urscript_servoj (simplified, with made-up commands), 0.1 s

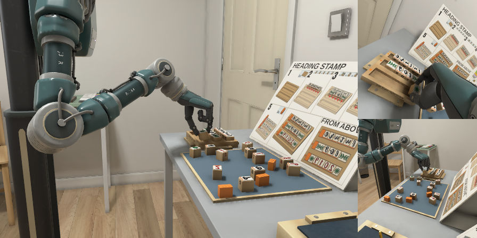R joints -5 28 -23 132 -2 -74 37, 430 -123 55, 17 2 -99, 99 -1 17, 11, tips 15 28 124, 15 63 125, 7 45 62, -10 43 56, -22 42 51. Torso joints 727. Base. Camera 196 -936 263, 19 96 -20, 98 -19 0
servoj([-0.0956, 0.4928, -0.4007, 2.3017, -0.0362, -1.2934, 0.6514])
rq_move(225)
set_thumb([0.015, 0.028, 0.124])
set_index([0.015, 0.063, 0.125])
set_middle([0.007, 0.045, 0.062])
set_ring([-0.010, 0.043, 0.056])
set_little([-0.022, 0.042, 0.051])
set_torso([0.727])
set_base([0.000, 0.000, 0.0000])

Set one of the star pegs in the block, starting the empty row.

servoj([-0.1071, 0.4934, -0.4013, 2.2877, -0.0440, -1.2688, 0.6552])
rq_move(255)
set_thumb([0.017, 0.049, 0.117])
set_index([0.018, 0.043, 0.118])
set_ring([-0.010, 0.042, 0.057])
